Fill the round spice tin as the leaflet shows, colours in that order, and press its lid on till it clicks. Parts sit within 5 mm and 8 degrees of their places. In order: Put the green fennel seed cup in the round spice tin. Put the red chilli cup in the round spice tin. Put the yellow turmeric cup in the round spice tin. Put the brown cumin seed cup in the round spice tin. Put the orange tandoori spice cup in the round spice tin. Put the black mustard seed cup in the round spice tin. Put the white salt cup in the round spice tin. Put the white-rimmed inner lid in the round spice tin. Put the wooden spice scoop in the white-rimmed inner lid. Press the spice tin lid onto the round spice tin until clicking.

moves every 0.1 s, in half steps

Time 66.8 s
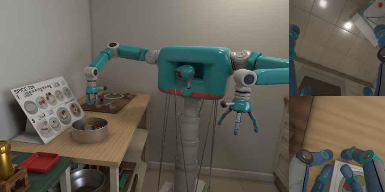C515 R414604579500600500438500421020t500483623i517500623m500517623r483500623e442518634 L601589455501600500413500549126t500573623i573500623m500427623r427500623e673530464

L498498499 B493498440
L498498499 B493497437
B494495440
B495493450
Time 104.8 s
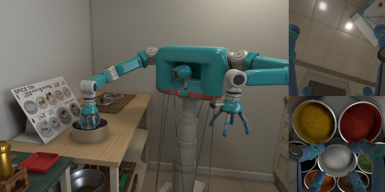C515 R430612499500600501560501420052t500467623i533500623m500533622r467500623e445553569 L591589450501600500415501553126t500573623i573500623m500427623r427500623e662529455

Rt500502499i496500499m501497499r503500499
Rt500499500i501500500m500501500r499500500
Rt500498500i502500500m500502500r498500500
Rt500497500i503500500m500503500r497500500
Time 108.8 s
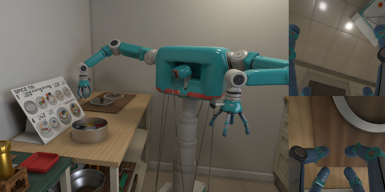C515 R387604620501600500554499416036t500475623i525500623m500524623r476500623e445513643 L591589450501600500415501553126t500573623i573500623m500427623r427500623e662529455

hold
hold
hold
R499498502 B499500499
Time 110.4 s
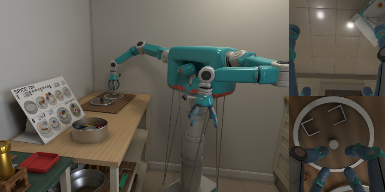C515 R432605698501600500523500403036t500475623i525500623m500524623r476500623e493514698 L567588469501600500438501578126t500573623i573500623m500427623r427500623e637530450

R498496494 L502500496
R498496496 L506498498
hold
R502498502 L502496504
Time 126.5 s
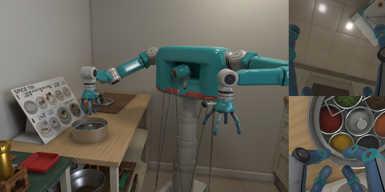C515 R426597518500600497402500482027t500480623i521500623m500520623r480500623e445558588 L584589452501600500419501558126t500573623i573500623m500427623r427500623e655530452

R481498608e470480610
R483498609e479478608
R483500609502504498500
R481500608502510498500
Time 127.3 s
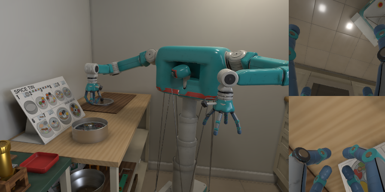C515 R418597565500600497400500496027t500480623i521500623m500520623r480500623e444550633 L584589452501600500419501558126t500573623i573500623m500427623r427500623e655529452

R483498607502522498500
R483498607500522498500 L500498500
R483498607500524500500
R485498607502526500500e539476571
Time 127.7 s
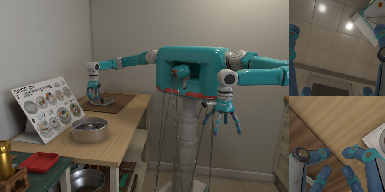C515 R414597588500600498401501513027t500480623i521500623m500520623r480500623e450542652 L583589452501600500419501558126t500573623i573500623m500427623r427500623e655529452

R485500607502526500500e543490563
R485500609500526500500
R487500609500526500500
R487500608502526498500
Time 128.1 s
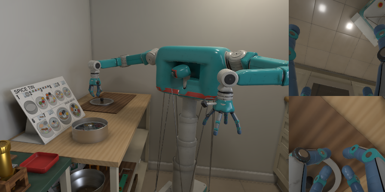C515 R411597609500600498405501530027t500480623i521500623m500520623r480500623e460540665 L583589452501600500419501558126t500573623i573500623m500427623r427500623e655529452

R487500608502526498500
R487498608502526500500
R489498608502526500500
R489500608502524500500
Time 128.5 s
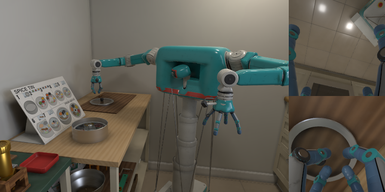C515 R408598635500600498414501551027t500480623i521500623m500520623r480500623e469540674 L584589452501600500419501558126t500573623i573500623m500427623r427500623e655529452

R489500608502524500500
R489500608502524500500
R491498608502524500500
R491498608502524500500
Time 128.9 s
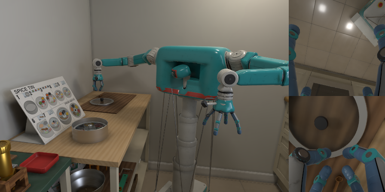C515 R406598659500600499424500565027t500480623i521500623m500520623r480500623e476540678 L584589452501600500419501558126t500573623i573500623m500427623r427500623e655529452

R489500608500522500500
R489504608500522500500
R489510606502520500500
R490534594502518500500
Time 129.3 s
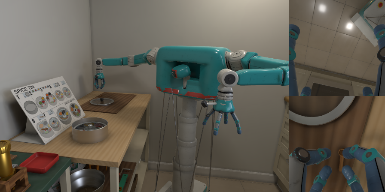C515 R404599682500600499436501577027t500480623i521500623m500520623r480500623e476540678 L584589452501600500419501558126t500573623i573500623m500427623r427500623e655529452

R491558578502516500500
R494564554502510502500
R496554532
R499532514
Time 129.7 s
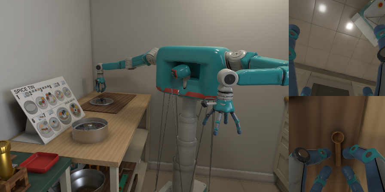C515 R403612694499600499442500582027t500480623i521500623m500520623r480500623e471546673 L584589452501600500419501558126t500573623i573500623m500427623r427500623e655529452

hold
hold
hold
R498510498500496500500
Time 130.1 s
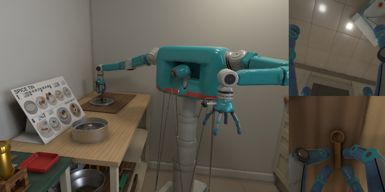C515 R403614695499600500442500582027t500480623i521500623m500520623r480500623e470547672 L584589452501600500419501558126t500573623i573500623m500427623r427500623e655529452

R496522497500490500500
R498524498
R500520500
hold
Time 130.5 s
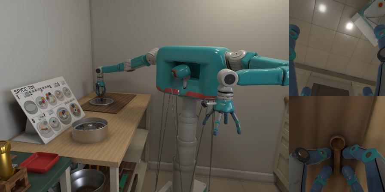C515 R402619694499600500439500579027t500480623i521500623m500520623r480500623e469549670 L584589452501600500419501558126t500573623i573500623m500427623r427500623e655529452

hold
R500498500
Rt500504500i496500500m500495500r505500500
hold
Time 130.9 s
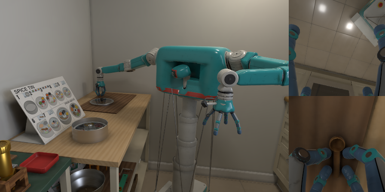C515 R402619694499600500439500579026t500480623i520500623m500520623r480500623e469550670 L584589452501600500419501558126t500573623i573500623m500427623r427500623e655529452

Ri496500500m500495500
Rt500504501i495500500m500494500r505500500
Rt500504501i495500500m500494500r505500500
Rt500504500i495500500m500494500r505500500
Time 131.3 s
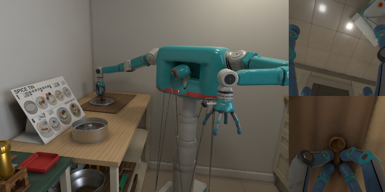C515 R402619694499600500439500579014t500485623i515500623m500513624r486500623e469550670 L584589452501600500419501558126t500573623i573500623m500427623r427500623e655529452

Rt500506500i495500500m500494500r505500500
Rt500506500i495500500m500494499r506500500
Rt500505500i495500500m500493499r501500499
Rt500504500i500500499m500497499
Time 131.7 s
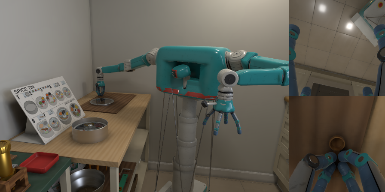C515 R402619694499600500439499579007t500490624i512500624m500511625r488500625e469550670 L584589452501600500419501558126t500573623i573500623m500427623r427500623e655529452

Rt500504497i493500496m500491495r508500496
Rt500508495i488500493m500486492r514500493
Rt500509494i486500493m500484491r516500493
hold
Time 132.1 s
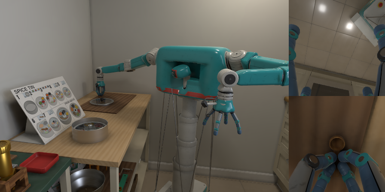C515 R402619694499600500439499579007t500490624i512500624m500511625r488500624e469550670 L584589452501600500419501558126t500573623i573500623m500427623r427500623e655529452

Rr515500492
hold
hold
Rt500507496i488500494m500486492r513500493
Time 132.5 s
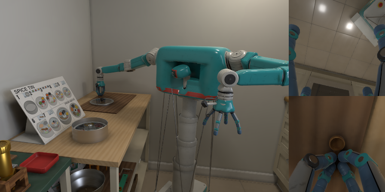C515 R402619694499600500439499579007t500490624i512500624m500511625r488500624e469550670 L584589452501600500419501558126t500573623i573500623m500427623r427500623e655529452

Rt500501497i495500496m500494495r506500495
Rt500494499i503500498m500503497r497500498
Rt500492500i506500499m500507498r494500499
Rt500492501i507500500m500507499r494500500
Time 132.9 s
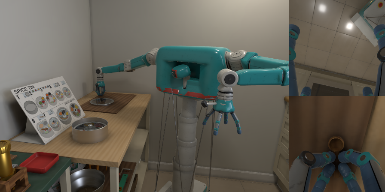C515 R402619694499600500439500579013t500486622i513500622m500513622r486500623e469550670 L584589452501600500419501558126t500573623i573500623m500427623r427500623e655529452

Rt500496501i505500501
Rr498500500
Rm500501501
R500500500
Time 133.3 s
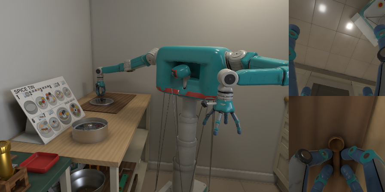C515 R402619694499600500439500579023t500482623i518500623m500518623r482500623e469550670 L584589452501600500419501558126t500573623i573500623m500427623r427500623e655529452

R500502500
Rt500506500i496500500m500495500r505500500
Rm500494500
Rt500506500i495500500
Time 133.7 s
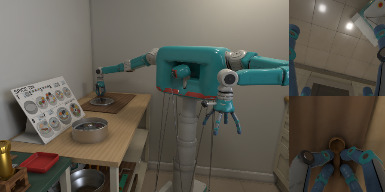C515 R402620694499600500439500579019t500484624i517500623m500517624r484500623e469550670 L584589452501600500419501558126t500573623i573500623m500427623r427500623e655529452

Rt500506500i495500500m500494500r505500500
Rt500501499i500500499m500499499r503500500
R502500502t500504497i495500497m500493496r505500497
Rt500507495i491500495m500490494r508500495
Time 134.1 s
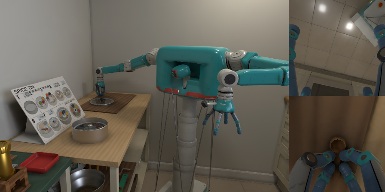C515 R402620694499600500439499579012t500488623i514500623m500513623r487500623e469550670 L584589452501600500419501558126t500573623i573500623m500427623r427500623e655529452

hold
R500500500t500505498m500491496
Rt500505498i491500496m500490495r509500496
Rt500506497i490500495m500488494r510500495
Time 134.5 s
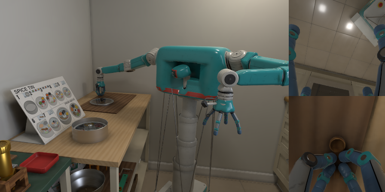C515 R402620694499600500439500579009t500490622i513500622m500512623r488500623e468550670 L584589452501600500419501558126t500573623i573500623m500427623r427500623e655529452

hold
hold
Rt500505497i491500495m500490495r509500495
Rt500500499i496500498m500496497r503500498
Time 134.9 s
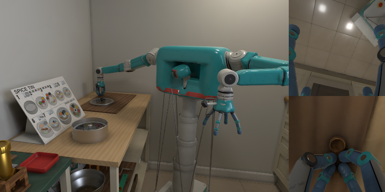C515 R402620694499600500439500579009t500490622i513500622m500512623r488500623e468550670 L584589452501600500419501558126t500573623i573500623m500427623r427500623e655529452

Rt500494501i502500500m500503500r497500500
Rt500492502i505500501m500505501r495500501
Rt500492502m500506501r494500501
Rt500495501i505500501m500506501r495500501
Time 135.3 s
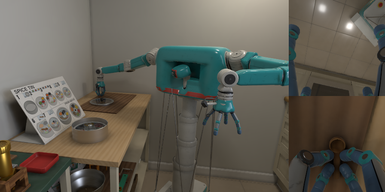C515 R402620694499600500439500579019t500483623i516500623m500516623r484500623e468550670 L584589452501600500419501558126t500573623i573500623m500427623r427500623e655529452

Rt500498500i502500500m500502500r498500500
Rt500500499
R500498500t500501500
R500500500
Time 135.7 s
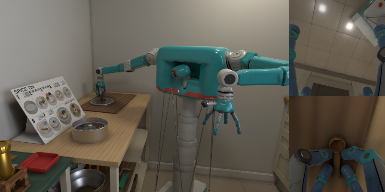C515 R402620694499600500439500579023t500482623i518500623m500518623r482500623e468550670 L584589452501600500419501558126t500573623i573500623m500427623r427500623e655529452

R500502500t500504500i496500500m500495500r505500500
Rt500505500
Rt500505500i496500500m500495500
Rt500501500m500499500r501500500
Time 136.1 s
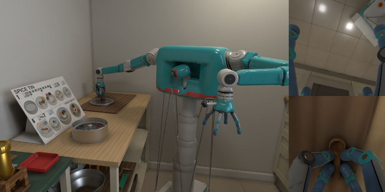C515 R402621694499600500439500579016t500486624i516500623m500515624r485500624e468550669 L584589452501600500419501558126t500573623i573500623m500427623r427500623e655529452

Rt500503498i495500498m500494497r505500497
Rt500506496i490500495m500489494r510500495
Rt500508496i488500494m500487494r512500494
Rm500489494
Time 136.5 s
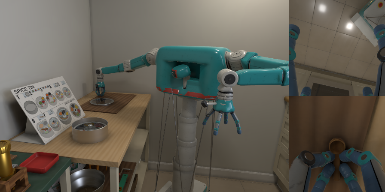C515 R402621694499600500439500579013t500487623i514500622m500514623r487500623e468550669 L584589452501600500419501558126t500573623i573500623m500427623r427500623e655529452

Ri490500495
hold
Rm500490495
hold
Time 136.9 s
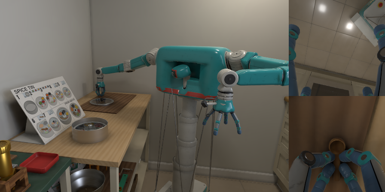C515 R402621694499600500439500579013t500487623i514500622m500513622r487500622e468550669 L584589452501600500419501558126t500573623i573500623m500427623r427500623e655529452

hold
R502476500
R502450500
R502420500
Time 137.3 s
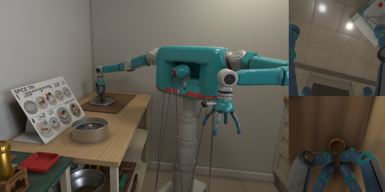C515 R402616694499600500439500579013t500487623i514500622m500513622r487500622e470548672 L583589452501600500419501558126t500573623i573500623m500427623r427500623e655529452

R501404496500498498500
R501406474500488498500e517444526
R504422450500478500500
R507454424498468500500
